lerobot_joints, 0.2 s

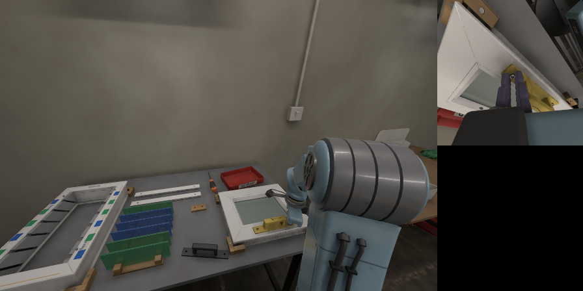R joints 21 9 -12 123 -12 56 74, 372 -198 62, 1 0 -100, -83 56 -1, 8. Torso joints 354. Camera 30 165 558, 90 -20 -40, -22 -98 0
{"j1.pos": 21.5, "j2.pos": 9.1, "j3.pos": -12.2, "j4.pos": 122.7, "j5.pos": -12.3, "j6.pos": 56.2, "j7.pos": 73.6, "grip.pos": 10, "t1.pos": 354.3}

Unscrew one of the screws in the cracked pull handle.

{"j1.pos": 23.7, "j2.pos": 9.0, "j3.pos": -9.1, "j4.pos": 122.8, "j5.pos": -13.3, "j6.pos": 55.8, "j7.pos": 49.7, "grip.pos": 0, "t1.pos": 354.3}
